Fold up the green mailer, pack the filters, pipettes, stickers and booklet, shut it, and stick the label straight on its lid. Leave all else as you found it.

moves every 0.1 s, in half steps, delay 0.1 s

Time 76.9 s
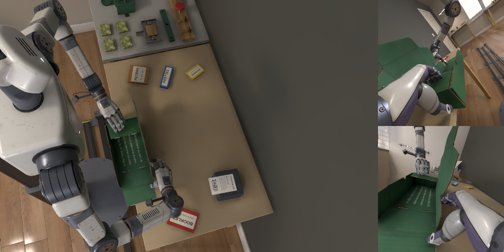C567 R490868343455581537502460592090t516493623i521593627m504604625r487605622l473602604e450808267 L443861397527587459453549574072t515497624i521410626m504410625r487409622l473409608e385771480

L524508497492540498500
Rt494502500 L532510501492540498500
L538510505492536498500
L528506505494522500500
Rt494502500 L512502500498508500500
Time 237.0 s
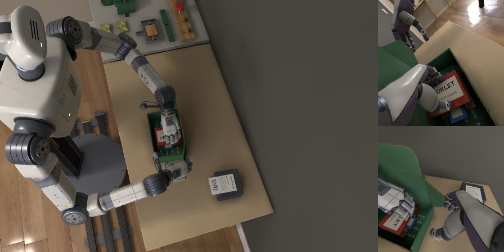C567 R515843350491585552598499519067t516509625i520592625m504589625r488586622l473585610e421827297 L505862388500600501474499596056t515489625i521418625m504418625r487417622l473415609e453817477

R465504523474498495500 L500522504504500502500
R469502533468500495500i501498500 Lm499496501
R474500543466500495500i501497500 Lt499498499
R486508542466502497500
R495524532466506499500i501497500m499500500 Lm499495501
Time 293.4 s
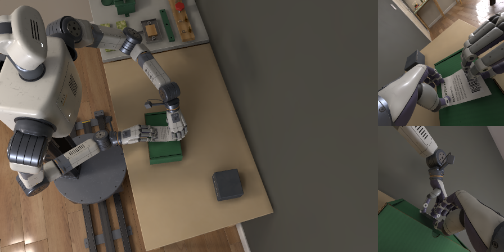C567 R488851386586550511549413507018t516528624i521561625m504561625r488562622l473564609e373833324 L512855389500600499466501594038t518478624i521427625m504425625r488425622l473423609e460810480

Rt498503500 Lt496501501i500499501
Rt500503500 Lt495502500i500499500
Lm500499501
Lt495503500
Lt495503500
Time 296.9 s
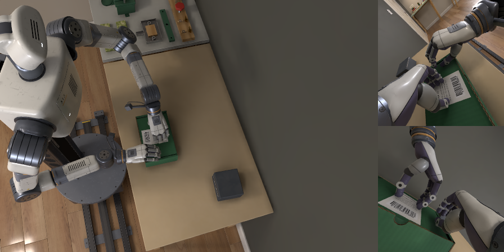C567 R493854364576564511563423510010t515536623i521561625m504561625r488562622l473564609e369831318 L491855385500600500468501595041t514481624i520425626m504426625r488425622l473423609e452813484

Lt506501500
Rt500485503 L496514502i500500499
Rt500484503
L494506502
Rt500484502 L492492500500496502500t503500500
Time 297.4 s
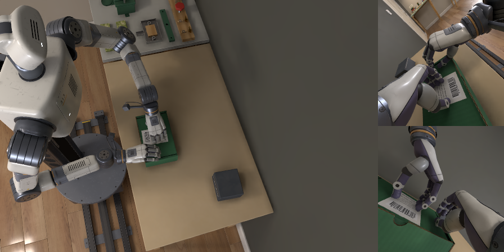C567 R493854364576564511563423510011t515535624i521561625m504561625r488562622l473564609e369831318 L489855385500600500468500595041t516482624i521426625m504426625r488425622l473423609e452814484

Rt500483502 L488488496500492500500m499500501
L482494487500486500500t497499500
Rt500482503 L480506487500486500500t496499500i500500501
L488516494
L498508498m501500500
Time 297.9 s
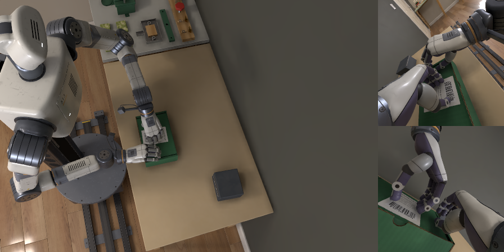C567 R493854364576564511563423509012t515534624i521561625m504561625r488562622l473564609e369831318 L485855383500600500460500592041t516481624i521425625m503426626r488425622l473423609e449816483

Rt499482503 L500490500
Rt499481502 L492486498
L480498495
L476512493
Rt499481503 L486518495
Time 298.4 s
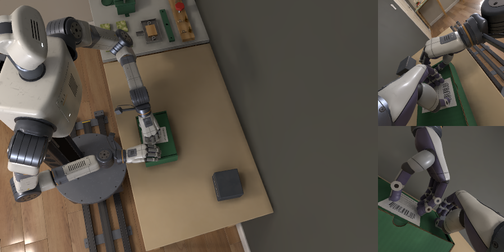C567 R493854364576564511563423509013t515534624i521561625m504561625r488562622l473564609e369831318 L481855382500600500460500592040t515481624i521426626m504426626r488425622l473423609e447817482

L498514500
Rt499480503 L502510502
hold
Lm499499500
Li500500499
R500506502t499473501i500506500m500506500r499506500l500506500 L502502502t500505500i500494499m499493500r500494500l500494500
R500482502t500459498i500518500m500514500r500516500l500514501e496498500 L502472502t499512500i500488499m500487500r500490500l500490500
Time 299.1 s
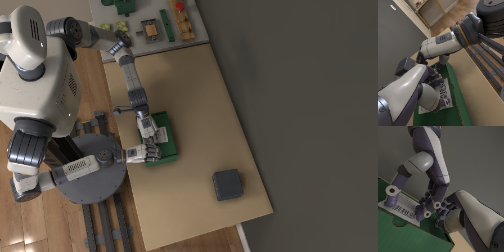C567 R493854364576564511563423509013t515533624i521561625m504561625r488562622l473564609e369831318 L481856382500600500460500592040t515481624i521426625m504426625r488425622l473423609e447818482

R498456500t500456497m500514500l500513500e501496482 L502440508500498500500t499513500i500490500m500485500
R499444486m500512500r500511500l500511499e512494452 L501436538498494500500t500506500i500495500m500494500
R501446470 L499456570498492500500t501500500i500500501m500501501
R508456446t501504500 L499472594498490498500m500503500
R511470430t500518503 L500480604498488498500t500499500
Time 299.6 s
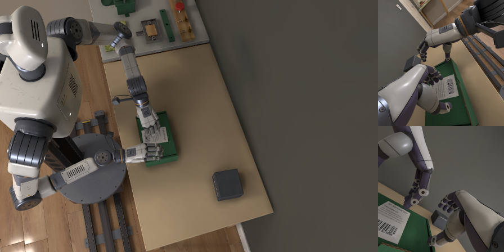C567 R493842359576564511564423510074t515490622i521579625m504579625r488579622l473581609e370830310 L481844392501600499456501590062t515491624i521415625m504414626r488415622l473413609e447813489

R513476418t500521502 L500484606496488500500
R511478422t499515501e502472436 L500486604496488500500
R506486450t500508500 L500486604498488498500
R503496482 L498486598498488498500
L500492564
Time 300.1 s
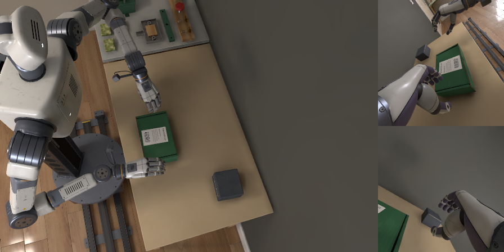C567 R496837343576564512564423510051t515513624i521579625m504579625r488579622l473581609e372824293 L482840419503600496446505584060t515491624i521416626m504415625r488415622l473413609e433792514

Rt500501500
L502500500
hold
hold
hold
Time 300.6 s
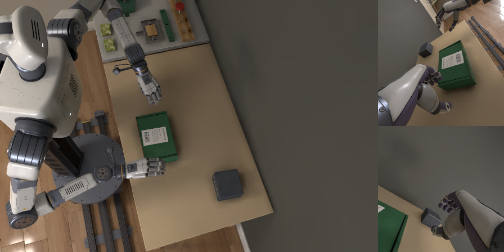C567 R496837343576564511564423510050t515514624i521579625m504579625r488579622l473581609e372824293 L482839425503600496445505583060t515491624i521416626m504415625r488415622l473413609e429783520

hold
R496500500
hold
hold
hold
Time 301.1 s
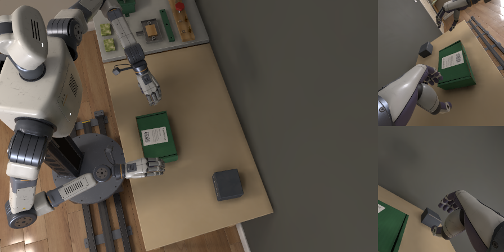C567 R495837343576564511564423510050t515514624i521579625m504579625r488579622l473581609e372824293 L482839425503600496445505583060t515491624i521416626m504415625r488415622l473413609e429783520

hold
hold
hold
hold
hold
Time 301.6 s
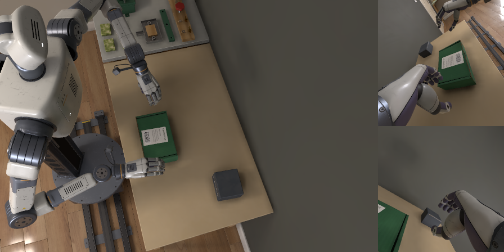C567 R495837343576564511564423510050t515514624i521579625m504579625r488579622l473581609e372824293 L482839425503600496445505583060t515491624i521416626m504415625r488415622l473413609e429783520

hold
hold
hold
hold
hold
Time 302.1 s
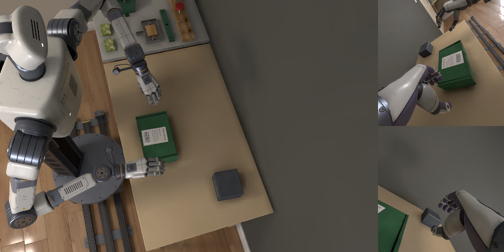C567 R495837343576564511564423510050t515514624i521579625m504579625r488579622l473581609e372824293 L482839425503600496445505583060t515491624i521416626m504415625r488415622l473413609e429783520

done
